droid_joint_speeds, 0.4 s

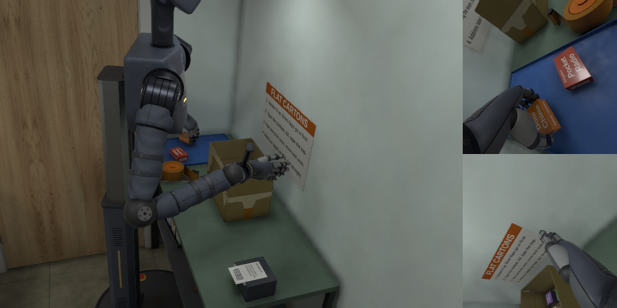R joints -11 33 -19 125 67 -30 63, 410 -48 383, 3 100 -4, 95 -4 -32, 30, tips 56 104 74, 27 143 97, 4 154 102, -18 145 98, -40 125 83. L joints -31 33 50 51 82 -66 -126, 97 655 57, -1 27 -96, -77 61 17, 66, tips 16 -6 125, 21 -87 126, 4 -87 126, -13 -85 122, -27 -83 109. Torso joints 929. Base. Camera 224 -1395 1153, 5 87 -50, 100 -1 8

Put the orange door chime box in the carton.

[0.01, -0.01, 0.00, 0.00, -0.01, -0.01, 0.01, 0.69, 0.000, 0.000, 0.000, 0.000, 0.000, 0.000, 0.000, 0.000, 0.000, 0.000, 0.000, 0.000, 0.000, 0.000, 0.000, -0.24, -0.03, 0.12, 0.43, 0.01, -0.10, 0.29, 0.46, 0.000, 0.000, 0.000, 0.000, 0.000, 0.000, 0.000, 0.000, 0.000, 0.000, 0.000, 0.000, 0.000, 0.000, 0.000, 0.000, 0.000, 0.000, 0.000]
